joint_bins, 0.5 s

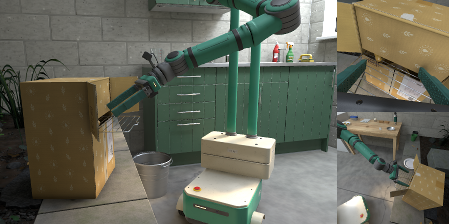R joints -55 69 124 112 3 -28 108, 643 -161 760, 64 -55 -54, -65 -76 0, 128. Camera 1302 432 907, -85 -49 -18, -50 87 -1

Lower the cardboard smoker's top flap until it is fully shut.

111 137 135 148 130 127 128 254
